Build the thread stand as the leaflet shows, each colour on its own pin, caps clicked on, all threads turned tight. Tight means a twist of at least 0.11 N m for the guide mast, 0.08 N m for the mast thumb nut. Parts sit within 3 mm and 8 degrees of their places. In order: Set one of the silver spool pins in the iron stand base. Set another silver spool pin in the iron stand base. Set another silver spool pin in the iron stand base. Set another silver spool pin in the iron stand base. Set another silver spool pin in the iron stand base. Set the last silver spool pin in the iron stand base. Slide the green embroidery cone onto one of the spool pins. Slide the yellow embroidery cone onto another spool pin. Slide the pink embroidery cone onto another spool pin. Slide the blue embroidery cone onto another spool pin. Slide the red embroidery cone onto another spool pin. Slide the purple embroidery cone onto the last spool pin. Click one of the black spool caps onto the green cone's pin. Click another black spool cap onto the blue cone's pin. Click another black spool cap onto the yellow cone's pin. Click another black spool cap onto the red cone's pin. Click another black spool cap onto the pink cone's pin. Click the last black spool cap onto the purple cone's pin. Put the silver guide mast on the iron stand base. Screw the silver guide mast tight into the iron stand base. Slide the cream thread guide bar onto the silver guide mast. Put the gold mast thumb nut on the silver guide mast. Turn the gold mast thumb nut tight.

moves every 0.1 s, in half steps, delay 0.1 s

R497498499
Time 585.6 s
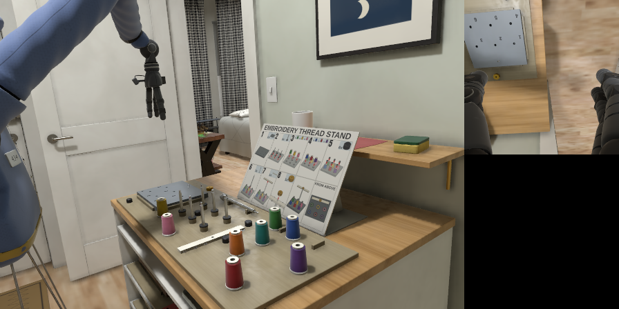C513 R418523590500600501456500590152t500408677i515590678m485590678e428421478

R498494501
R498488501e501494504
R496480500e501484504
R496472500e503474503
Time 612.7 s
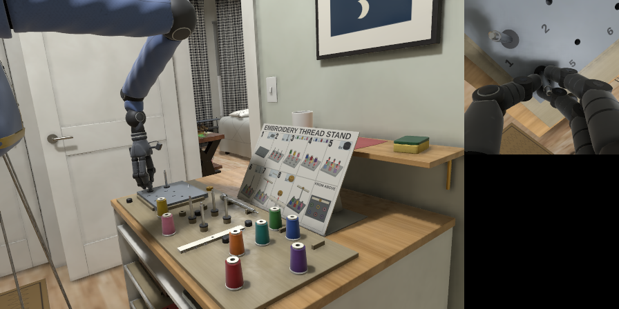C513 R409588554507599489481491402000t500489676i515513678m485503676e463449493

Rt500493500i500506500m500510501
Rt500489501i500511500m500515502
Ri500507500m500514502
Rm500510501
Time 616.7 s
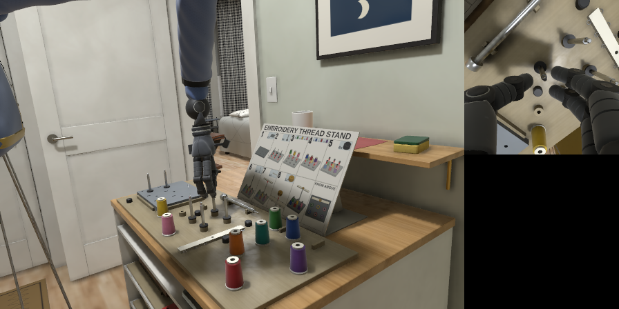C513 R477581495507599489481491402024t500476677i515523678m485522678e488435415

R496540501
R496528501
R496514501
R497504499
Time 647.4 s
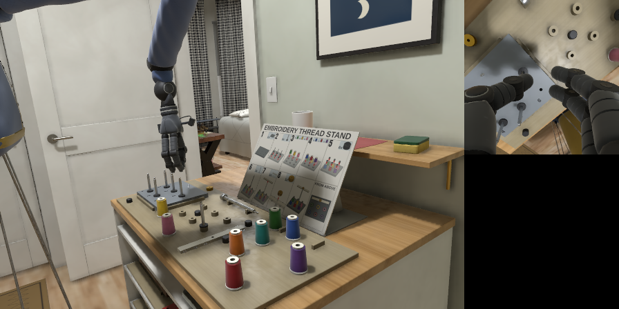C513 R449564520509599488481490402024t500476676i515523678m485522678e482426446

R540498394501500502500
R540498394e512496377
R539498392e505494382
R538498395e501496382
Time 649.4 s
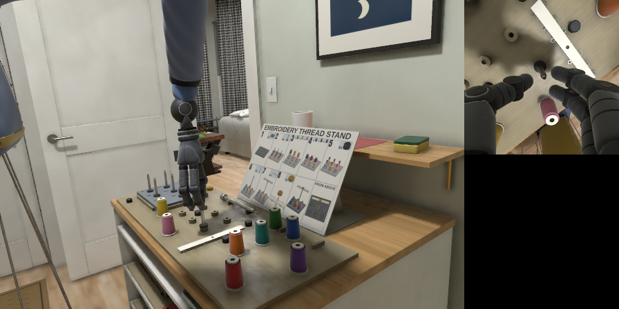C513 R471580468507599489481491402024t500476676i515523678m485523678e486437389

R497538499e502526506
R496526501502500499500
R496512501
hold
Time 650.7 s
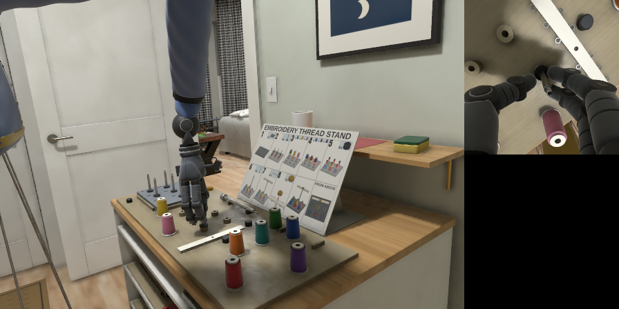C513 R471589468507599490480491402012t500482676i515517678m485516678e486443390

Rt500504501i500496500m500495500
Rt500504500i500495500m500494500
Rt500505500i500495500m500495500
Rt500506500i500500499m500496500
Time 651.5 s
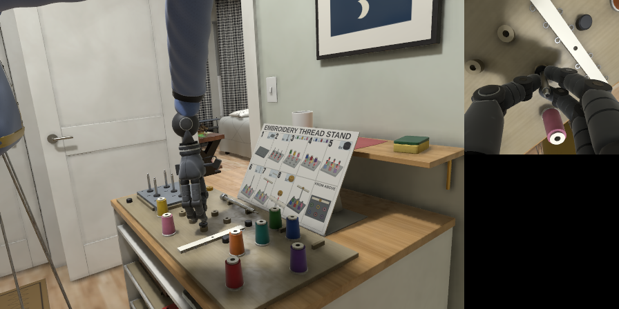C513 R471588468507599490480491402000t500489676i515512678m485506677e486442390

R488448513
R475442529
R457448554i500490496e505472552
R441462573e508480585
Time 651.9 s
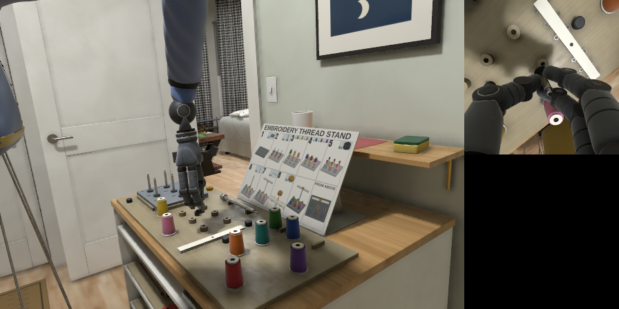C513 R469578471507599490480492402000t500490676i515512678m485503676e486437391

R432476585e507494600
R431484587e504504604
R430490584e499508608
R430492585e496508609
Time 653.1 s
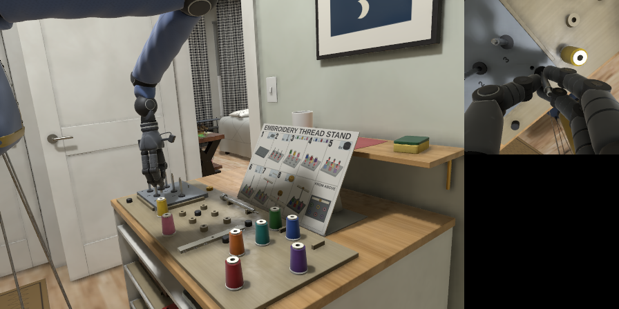C513 R428577521507599489480491402000t500490676i515512678m485503676e481442456

R494526507
hold
hold
hold
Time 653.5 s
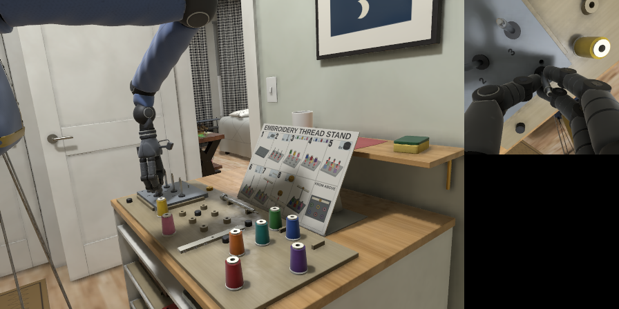C513 R426583524507599490480491402000t500490676i515512678m485503676e480446460

Ri500489496
R502500499
R506500498
R509500496
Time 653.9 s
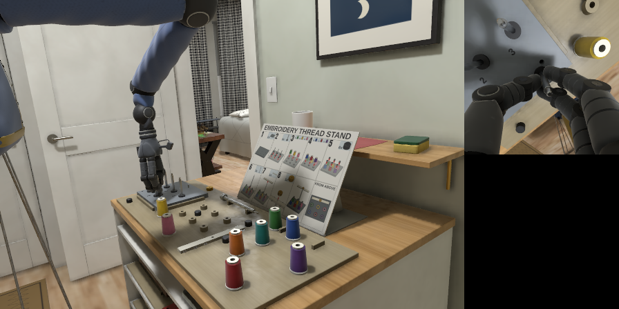C513 R426583524507599490480491402000t500490676i515511678m485503676e480446460

R510500498
R510500498499500498500
R508500499
R504502500
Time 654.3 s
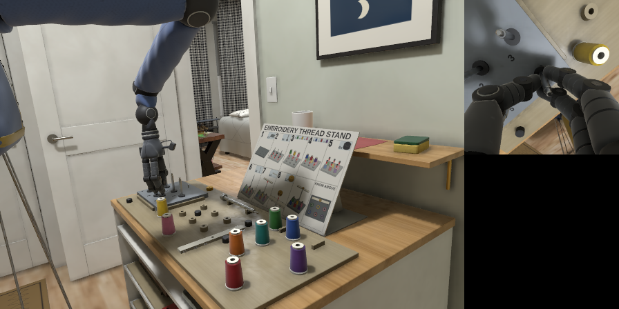C513 R429583523507599490480491402000t500490676i515511678m485503676e480446458

R500506500
R498510501
R498510501
R498510501
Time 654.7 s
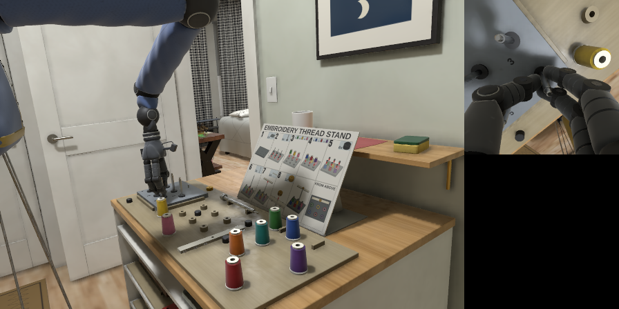C513 R430585523508599490480491402000t500490676i515511678m485503676e480447458

R497508499
R496508500
R498510501
R498510501
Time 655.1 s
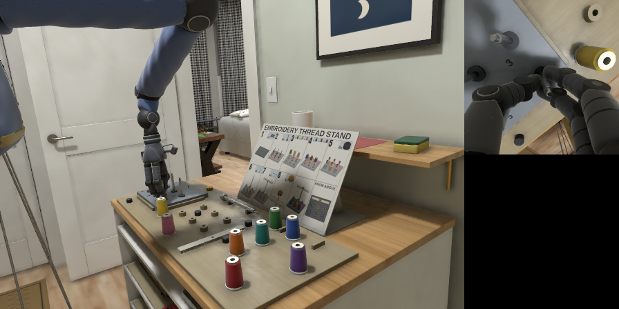C513 R430587523508599490480491402000t500490676i515511678m485503676e480449458

hold
R498498501t500506498i500488495
hold
R498498501
hold
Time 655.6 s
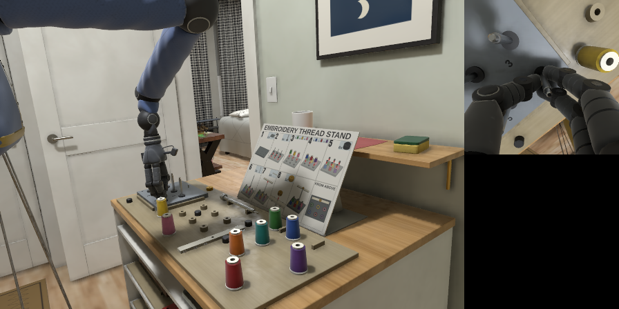C513 R430588523508599490480491402000t500489676i515511678m485503676e480450459

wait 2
Rt500505498i500492497
Rt500501500i500498500m500499500
Rt500499500i500501500m500501500
Rt500497500i500502500m500503500
Rt500496500i500503500m500504500
Rt500494500i500505500m500508501
R496498501t500486500i500514499m500518501
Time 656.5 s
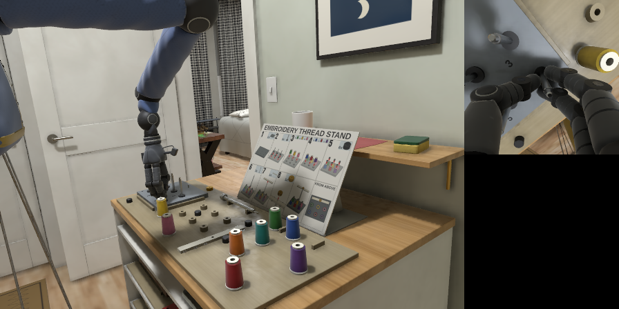C513 R430588523508599490480491402000t500487676i515513678m485505676e480450458

Rt500480500i500520499m500525501
Ri500516500m500522501
Rm500514501
hold
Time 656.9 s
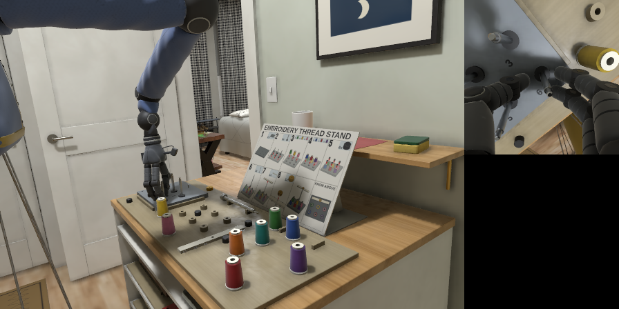C513 R430588523508599490480491402038t500469676i515530678m485527677e480450459

hold
R498490501
R498470501
R503446497
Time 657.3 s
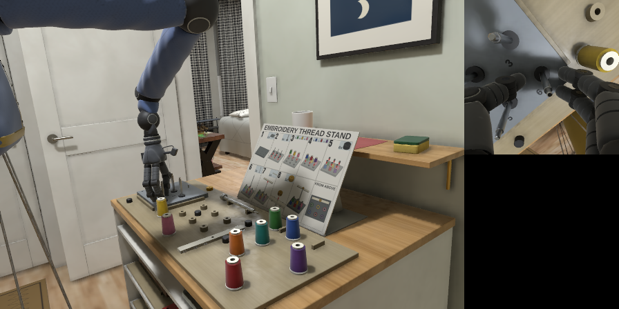C513 R430588523508599490480491402045t500465676i515533678m485533678e480450459

R518426486
R539424474501500502500
R564444460
R583470448501502504500e522472397
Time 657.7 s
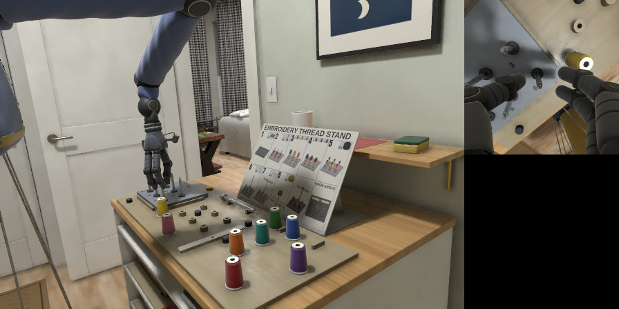C513 R434575521508599490480492402045t500465676i515533678m485533678e482440451

R591488443503502503500e518482394
R591496441
R591496443503502501500
R589498443503502503500
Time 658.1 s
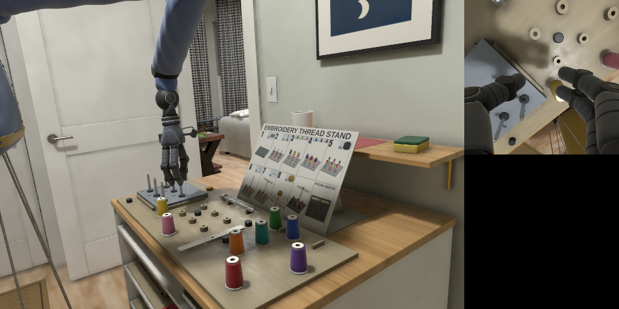C513 R453571509506600492480493402045t500465676i515533678m485533678e487435430

R591496443
R591498441503500501500e500494408
R591498441504502500500e496492409
R593496442504502500500
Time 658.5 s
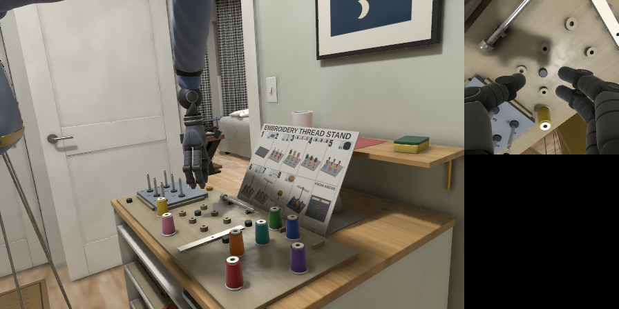C513 R472571497504600494479495402045t500465676i515533678m485533678e488434409

R591496443503502501500
R591496443503502501500
R591498443503502501500
R593496442504502500500e490500442
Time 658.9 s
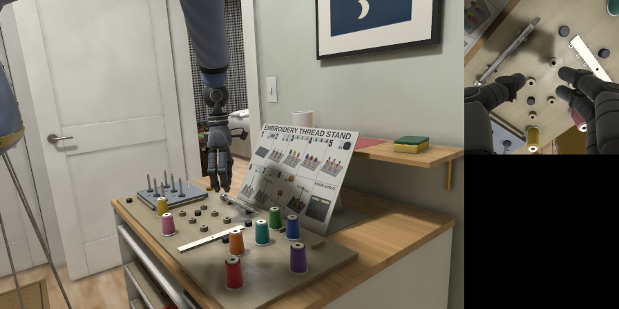C513 R492571484502600496478497403045t500465676i515533678m485533678e486433393

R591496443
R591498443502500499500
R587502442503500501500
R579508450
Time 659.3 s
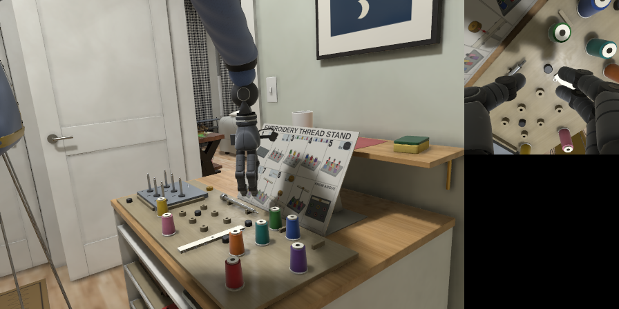C513 R512571472501600498477499403045t500465676i515533678m485533678e484433382

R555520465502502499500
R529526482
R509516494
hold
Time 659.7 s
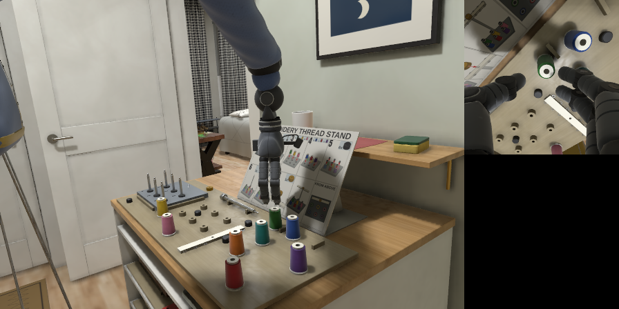C513 R524576464499600500476500403045t500465676i515533678m485533678e484436378

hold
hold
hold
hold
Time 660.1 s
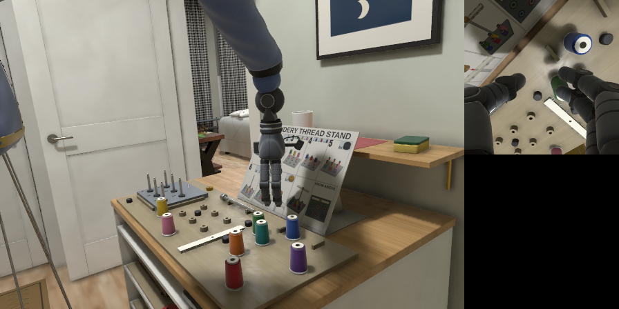C513 R525576464500600500476500403045t500465676i515533678m485533678e483437378

R490484497500516500500
R482470492500534500500e495496481
R473470487500544500500e492494475
R467482483500548500500
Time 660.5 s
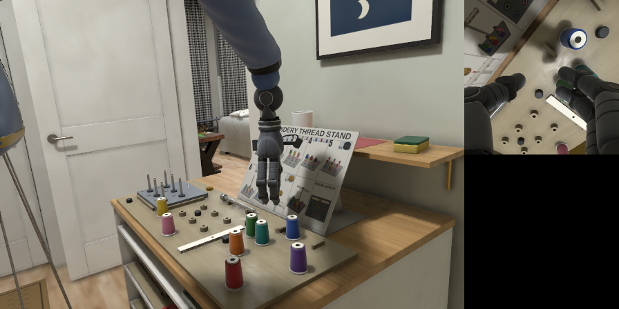C513 R523574463500600500465500406045t500465676i515533678m485533678e483436376

R465492482500550500500
R465496482500550500500
R463502482498550501500
R465508482498548501500
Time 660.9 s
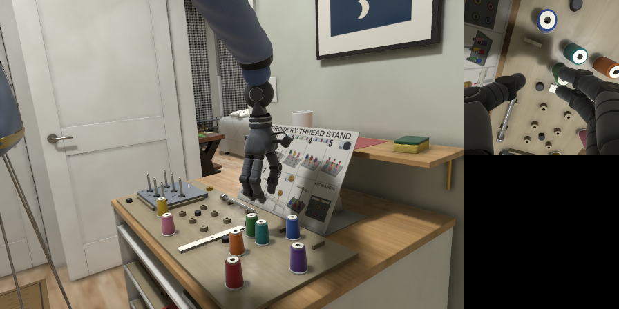C513 R517571459501600501435501424045t500465676i515533678m485533678e481437368

R473518487500540500500
R482524492500530500500
R488518496500516500500
R496504500
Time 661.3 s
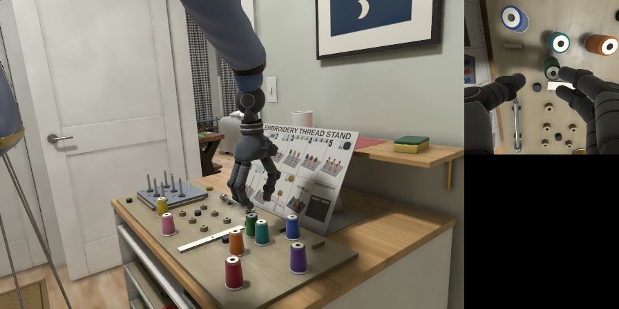C513 R512575456500600500416500446045t500465676i515533678m485533678e480441364

R498498501
hold
R496494500500498500500
R490478495498490501500e499482498
R484466491498482501500
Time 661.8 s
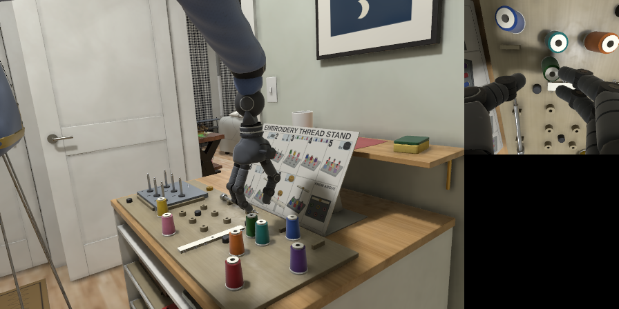C513 R511576456500600500415501448045t500465676i515533678m485533678e479442364

R484486491500478500500
R484520491500480500500
R491524495
hold
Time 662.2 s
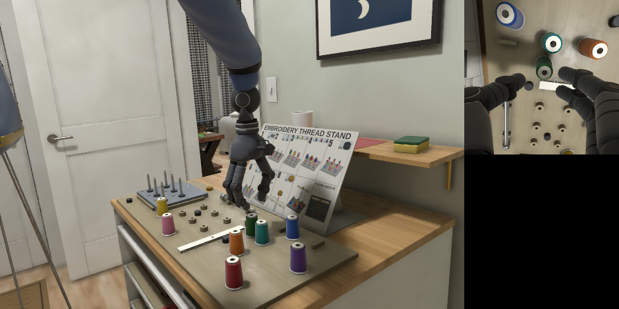C513 R509575454500600500422500437045t500465676i515533678m485533678e479439362

hold
R496496501
hold
hold
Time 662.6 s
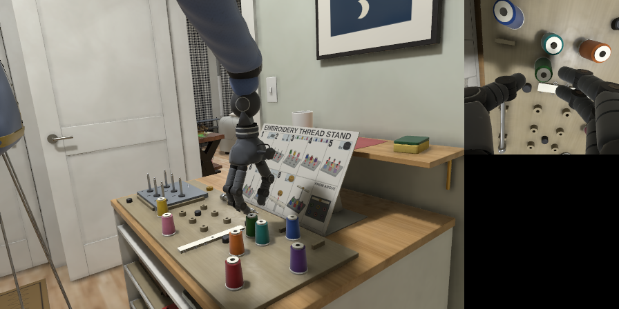C513 R509576454500600500423500436045t500465676i515533678m485533678e479440362

R496510501
R496524501
R496536500
R496540500
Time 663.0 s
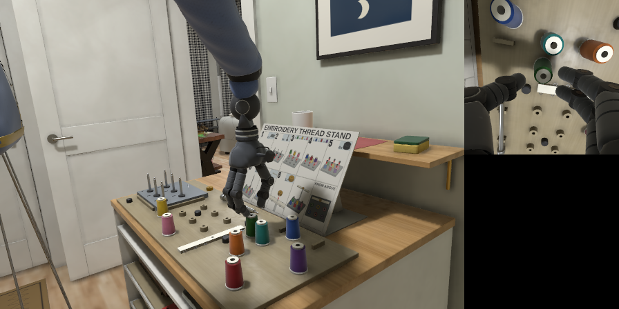C513 R508579454500600500423500436045t500465676i515533678m485533678e479442363

R496534500
R498522501
R498510501
hold
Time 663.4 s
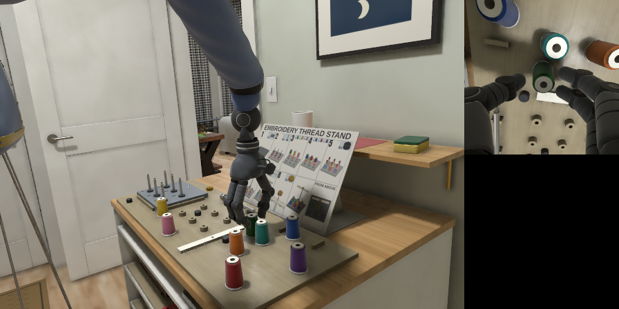C513 R508586454500600500423500436045t500465676i515533678m485533678e480446364

hold
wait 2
Rt500507500i500491500m500492500
Rt500511500i500488500m500489500
Rt500511500
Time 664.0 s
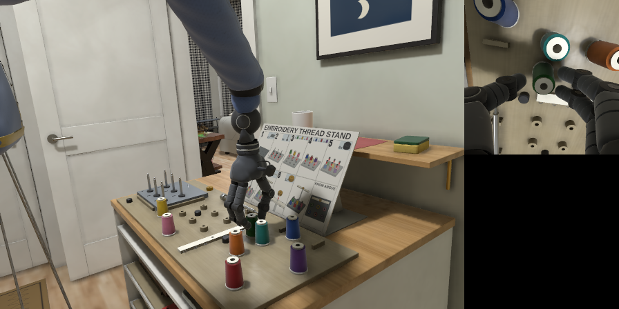C513 R508587454500600500423500436039t500468676i515530678m485530678e480446364

Rt500505499i500496499m500496499
Rt500512496i500490497m500491497
Rt500519493i500485494m500485495
R496486501500498500500t500517494i500486495m500486496
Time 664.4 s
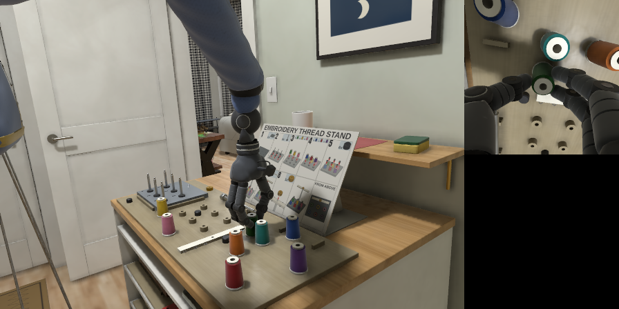C513 R508587454500600500423500436025t500476676i515523678m485523677e480446364

R496464501t500517494i500486495m500486496
R488438513500496500500t500516494m500487496
R476420531500492500500t500515495i500487496m500488496
R459418553500488500500t500514495i500488496
